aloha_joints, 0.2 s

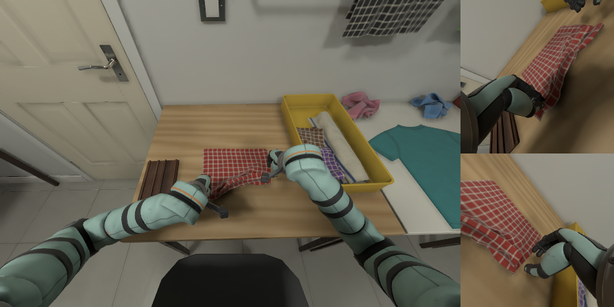R joints 26 25 -26 129 57 -126 84, 429 -140 68, -2 0 -100, 100 7 -2, 26, tips 12 20 104, 18 58 105, 3 59 105. L joints 34 30 -54 135 58 -137 120, 353 74 45, -2 0 -100, -100 3 2, 0, tips 11 -40 101, 18 -46 106, 3 -47 105. Torso joints 234. Base. Head 0 46. Camera 142 0 550, 59 0 -81, 0 -100 0
[0.593, 0.520, -0.937, 2.361, 1.020, -2.395, 2.088, 0.00, 0.011, -0.040, 0.101, 0.018, -0.046, 0.106, 0.003, -0.047, 0.105, 0.456, 0.444, -0.455, 2.252, 0.987, -2.207, 1.463, 0.32, 0.012, 0.020, 0.104, 0.018, 0.058, 0.105, 0.003, 0.059, 0.105, 0.234, 0.000, 0.000, 0.000, -0.001, 0.799]

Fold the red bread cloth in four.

[0.577, 0.531, -0.979, 2.371, 0.949, -2.364, 2.087, 0.00, 0.017, -0.064, 0.087, 0.016, -0.023, 0.093, 0.004, -0.036, 0.099, 0.437, 0.457, -0.472, 2.267, 0.941, -2.166, 1.450, 0.32, 0.012, 0.020, 0.104, 0.018, 0.058, 0.105, 0.004, 0.059, 0.105, 0.234, 0.000, 0.000, 0.000, -0.001, 0.799]
